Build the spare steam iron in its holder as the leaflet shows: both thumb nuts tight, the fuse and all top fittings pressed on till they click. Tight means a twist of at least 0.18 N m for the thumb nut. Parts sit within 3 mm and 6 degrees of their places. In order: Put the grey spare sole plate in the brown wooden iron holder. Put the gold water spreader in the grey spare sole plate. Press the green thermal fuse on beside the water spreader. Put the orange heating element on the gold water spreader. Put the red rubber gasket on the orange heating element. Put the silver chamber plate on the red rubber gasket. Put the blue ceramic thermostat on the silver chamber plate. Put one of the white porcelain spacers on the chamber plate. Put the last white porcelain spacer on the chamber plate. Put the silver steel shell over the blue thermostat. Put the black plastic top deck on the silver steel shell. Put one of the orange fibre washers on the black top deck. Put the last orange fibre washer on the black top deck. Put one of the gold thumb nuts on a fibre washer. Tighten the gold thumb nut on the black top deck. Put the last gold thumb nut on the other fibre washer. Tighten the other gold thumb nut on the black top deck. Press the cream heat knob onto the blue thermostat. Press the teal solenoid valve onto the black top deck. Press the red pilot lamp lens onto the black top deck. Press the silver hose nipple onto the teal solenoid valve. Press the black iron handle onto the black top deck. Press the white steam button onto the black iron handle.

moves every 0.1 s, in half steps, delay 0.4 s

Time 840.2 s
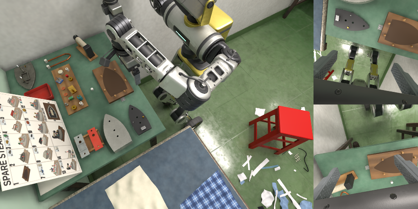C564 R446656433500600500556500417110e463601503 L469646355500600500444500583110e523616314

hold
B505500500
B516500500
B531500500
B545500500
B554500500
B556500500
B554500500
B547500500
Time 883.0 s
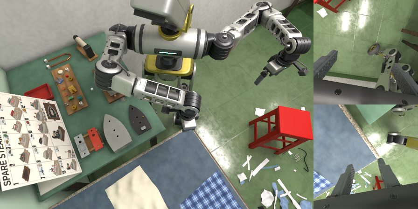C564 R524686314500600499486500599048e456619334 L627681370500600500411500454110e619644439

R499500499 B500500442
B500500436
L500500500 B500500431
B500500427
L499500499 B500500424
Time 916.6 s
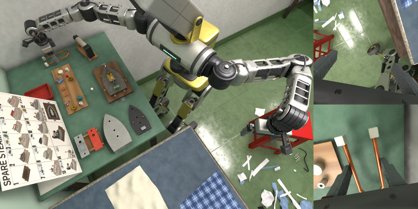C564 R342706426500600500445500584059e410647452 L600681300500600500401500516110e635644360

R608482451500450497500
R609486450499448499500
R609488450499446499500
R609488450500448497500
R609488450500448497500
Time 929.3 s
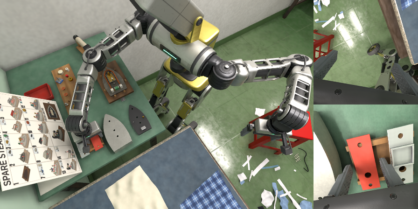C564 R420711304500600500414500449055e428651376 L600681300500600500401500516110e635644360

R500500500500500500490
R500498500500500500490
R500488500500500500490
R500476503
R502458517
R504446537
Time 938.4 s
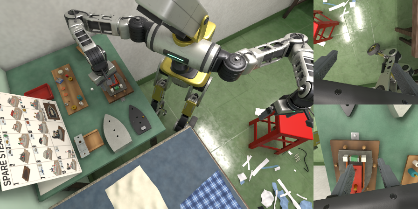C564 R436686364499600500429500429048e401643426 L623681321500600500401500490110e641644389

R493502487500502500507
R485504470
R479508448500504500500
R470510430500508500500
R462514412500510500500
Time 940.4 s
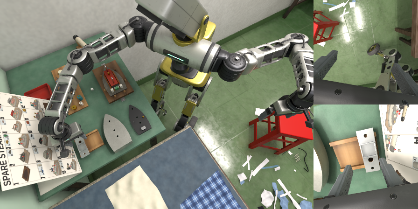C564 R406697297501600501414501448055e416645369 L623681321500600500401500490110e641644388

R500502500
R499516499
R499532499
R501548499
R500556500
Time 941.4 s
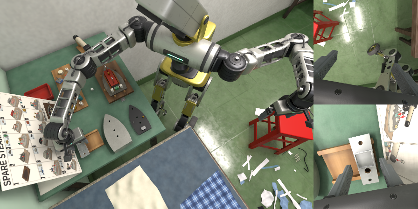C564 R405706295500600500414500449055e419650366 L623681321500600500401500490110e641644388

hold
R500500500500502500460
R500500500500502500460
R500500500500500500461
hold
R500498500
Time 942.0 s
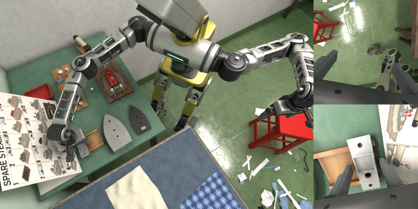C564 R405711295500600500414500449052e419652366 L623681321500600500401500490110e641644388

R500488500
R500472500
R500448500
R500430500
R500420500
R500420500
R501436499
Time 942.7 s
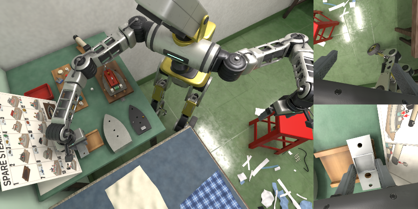C564 R405708295499600500414500449039e419650366 L623681321500600500401500490110e641644388

R501458499
R500480500
hold
hold
hold
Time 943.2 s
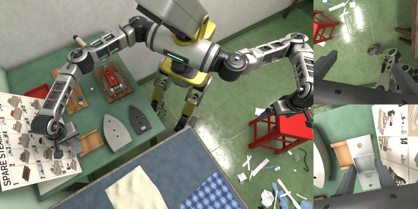C564 R406688295500600500414500449039e419641366 L623681321500600500401500490110e641644388

hold
B500500496
B500500484
B500500468
R497500503 L499500499 B500500453
B500500442
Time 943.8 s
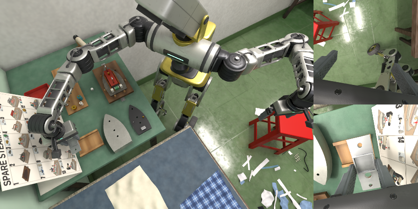C564 R406686295500600500414500449039e419640365 L623681321500600500401500490110e641644388

L499500499 B500500435
R500500500 B500500433
B500500435
B500500442
B500500453
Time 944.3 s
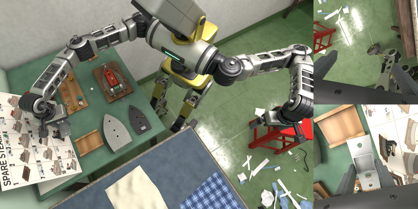C564 R390686317499600500407500464039e415640381 L609681307500600500400500506110e639644373

L501500501 B500500467
R501498499 B500500483
R503498497
L503500500
hold
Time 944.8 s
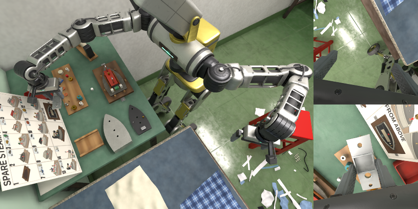C564 R376686349500600500401500485039e414640408 L587681292500600500404500528110e630643348

hold
hold
R501500501
R514500509500498500500
R529500519500494500500
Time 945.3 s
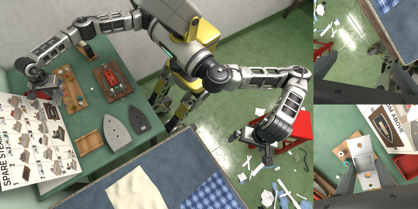C564 R375686351500600500401500486039e415640411 L585681291500600500404500529110e628644346

R548502534500490500500
R568502546499486499500
R584502558500484497500
R594502565501482499500
R598504567501480499500
R600504568500480497500
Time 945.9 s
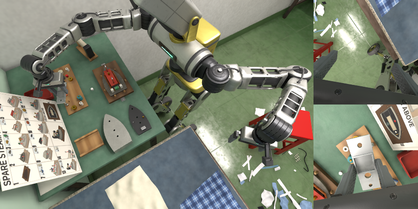C564 R381686355499600500402499482039e412641420 L585681291500600500404500529110e628644346

R600504568500480497500
R597502565501482499500
R589502559501484499500
R578502551500484497500
R558502539500488497500e510496531
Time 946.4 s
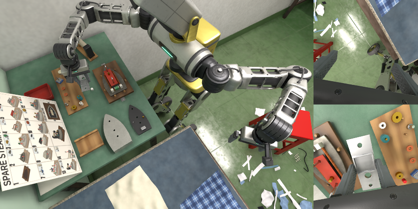C564 R406687373499600500406499465039e411643444 L585681291500600500404500529110e628644346

R537502525501492499500e506492519
R517500512
R506500503
hold
hold
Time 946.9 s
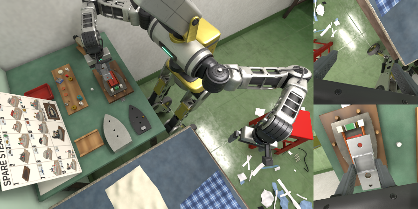C564 R428688388499600499413499451039e414644458 L585681291500600500404500529110e628644346

hold
R500502500
R500506500
R500510500
R499512501
R499510501500498500500
R500506500
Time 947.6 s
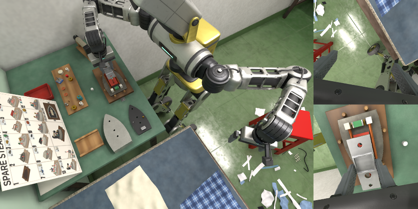C564 R431688389500600500413500450039e415643459 L585681291500600500404500529110e628644346

R501506499500500500500
R501506499
R500508500
R500510500
R500510500
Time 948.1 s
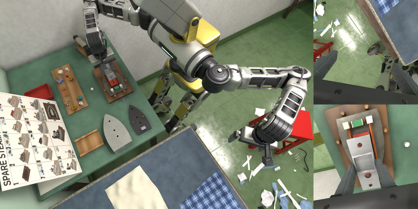C564 R431691390500600500414500449039e415644459 L585681291500600500404500529110e628644346

R500510500
R500512500
R500512500
R500500500
hold
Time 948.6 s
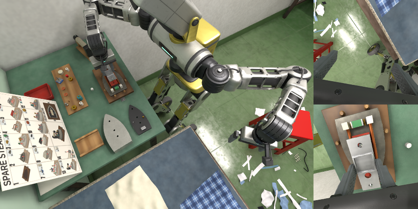C564 R431693389500600500414500449039e415645459 L585681291500600500404500529110e628644346

hold
hold
hold
hold
hold
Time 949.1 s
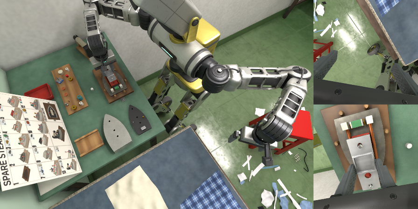C564 R431694389500600500414500449039e415646459 L585681291500600500404500529110e628644346

hold
hold
R500504500
R500508500
R500514500
R500518500
R499500499
R500500500
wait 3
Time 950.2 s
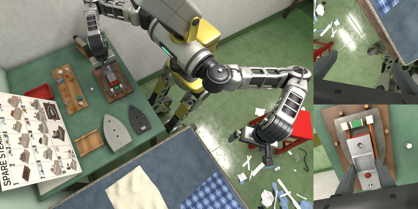C564 R431694389499600500414499449039e415646460 L586681291500600500404500529110e628644346

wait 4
R500506500
R500510500
R500514500
R500520500
R500524500
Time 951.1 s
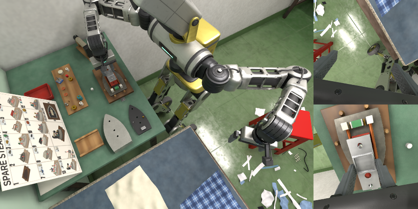C564 R431694389500600500414500449039e415646459 L585681291500600500404500529110e628644346

R499500499
R499496499
hold
hold
hold
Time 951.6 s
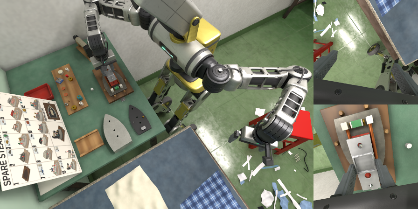C564 R431695389499600500414499449039e415646460 L586681291500600500404500529110e628644346

hold
R500488500
R500478500
R500474500
R500476500
R500486500
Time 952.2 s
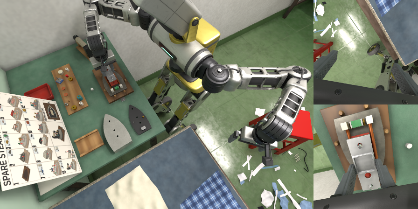C564 R431694389500600500414500449039e415646459 L585681291500600500404500529110e628644346

R500496500
hold
hold
R500502500
R500504500
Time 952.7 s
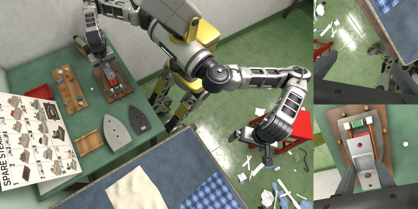C564 R431689389500600500414500449039e415644459 L585681291500600500404500529110e628644346

R500508500
R500510500
R500510500
R500508500
R500508500
R500508500
R500510500
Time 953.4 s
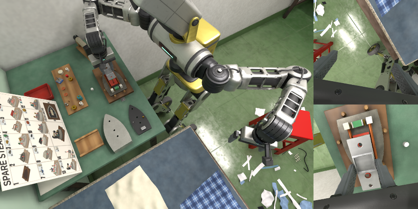C564 R431690389500600500414500449039e415645459 L585681291500600500404500529110e628644346

R500512500
R500512500
R500510500
R500510500
R500510500
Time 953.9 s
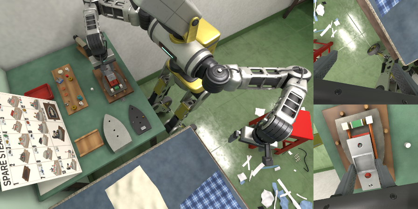C564 R431693389500600500414500449039e415646459 L585681291500600500404500529110e628644346

R500510500
R500510500
R500512500
R500512500
R500510500
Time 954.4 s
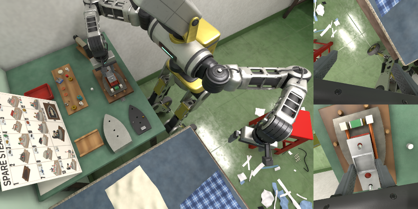C564 R431696389500600500414500449039e415647459 L585681291500600500404500529110e628644346

R500510500
R500512500
R500512500
R500510500
R500510500
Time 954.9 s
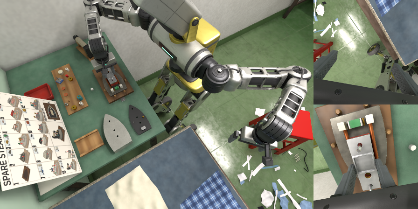C564 R430699389500600500414500449039e415648460 L585681291500600500404500529110e628644346

R500510500
R500508500
R500506500
R500506500
R500506500
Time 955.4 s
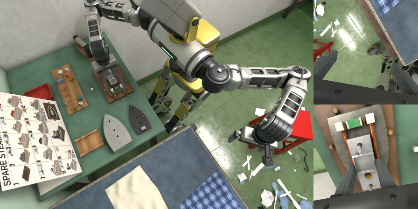C564 R431702389500600500414500449039e415650460 L585681291500600500404500529110e628644346

R500510500
R500512500
R500500500500500500500
hold
hold
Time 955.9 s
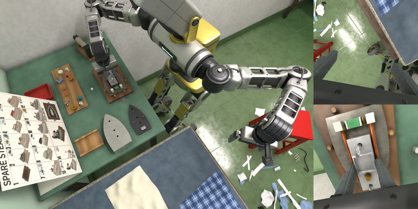C564 R430704389500600499414500449039e415650460 L585681291500600500404500529110e628644346

hold
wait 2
R500500500501500499514
R501500501501500499509
R501500501500500500500
R500500500
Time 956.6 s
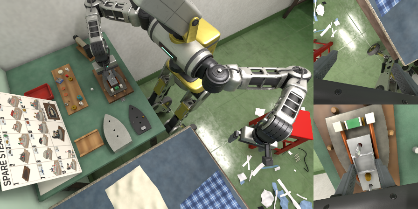C564 R430704389500600499414499449039e415650460 L585681291500600500404500529110e628644346

R500498500
R500490500
R500482500
R500478500
R500480500
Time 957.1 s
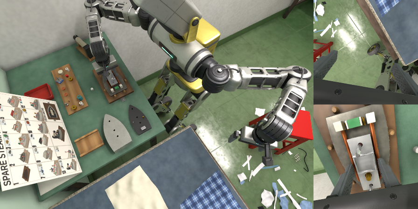C564 R431704389500600500414500449048e415650460 L585681291500600500404500529110e628644346

R500488500
hold
hold
R497484500500500500470
R490468498
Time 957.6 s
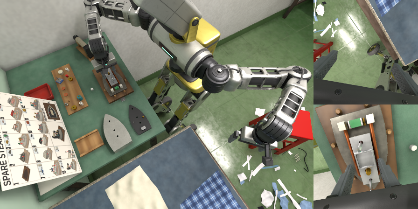C564 R431699389500600500414500449048e415649460 L585681291500600500404500529110e628644346

R468458498
R442456500
R412466500
R390482499500502500500
R380496498
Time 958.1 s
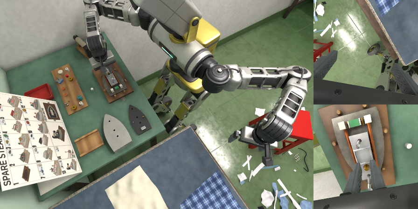C564 R429694389500600500414500449018e415647460 L585681291500600500404500529110e628644346

R377502497
R377506497
R377508497501502501500e487496463
R377510497e487494451
R378512496e488496440
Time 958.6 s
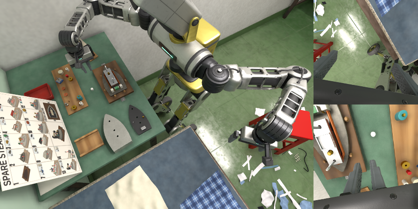C564 R405688389501600500413500450018e415646459 L585681291500600500404500529110e628644346

R388516498500502503500e488500435
R402518498e492500430
R431520499e495502445
R458520499e498504463
R480514499e499504484
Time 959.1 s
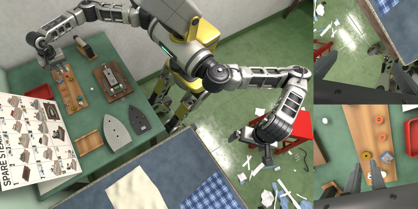C564 R372690388501600500413501451018e412645447 L585681291500600500404500529110e628643346

Re500500497
hold
hold
R500516500
R499532501
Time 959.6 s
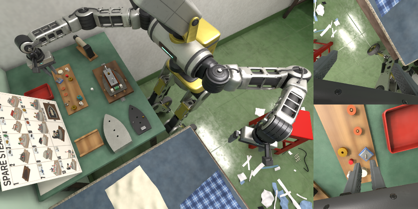C564 R355695388501600500412501452018e411645434 L585681291500600500404500529110e628644346

R499550501
R500558500
R500548500
R500530500
R500516500
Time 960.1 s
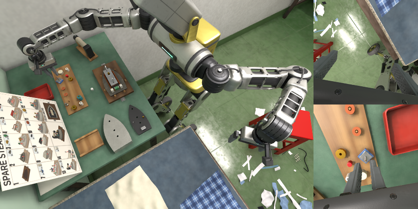C564 R355699388500600500412500452018e411647434 L585681291500600500404500529110e628644346

hold
hold
hold
R500498500500500500482
hold
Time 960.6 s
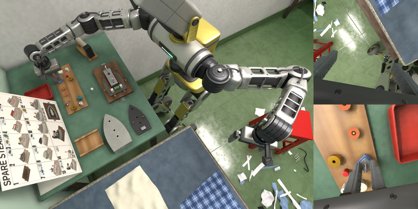C564 R355709388500600500412500452018e411651434 L585681291500600500404500529110e628644346

R500500500
hold
R500496500
R500486500
R510476499500502500500
R530472500500506500500
R555472500500512500500
